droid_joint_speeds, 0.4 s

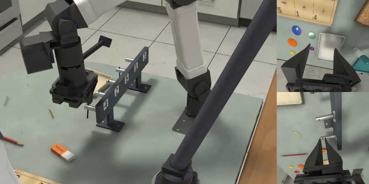R joints 47 12 99 72 94 -46, 281 -122 90, 1 -9 -100, -100 -7 0, 13. L joints -2 26 76 80 85 0, 397 293 109, -3 -9 -100, -3 100 -9, 75. Camera -222 607 727, 37 -73 -58, -90 -44 -1

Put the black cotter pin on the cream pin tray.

[-0.01, -0.01, 0.08, -0.08, -0.01, 0.02, 0.83, 0.00, 0.00, 0.00, 0.00, 0.00, 0.00, 0.00]
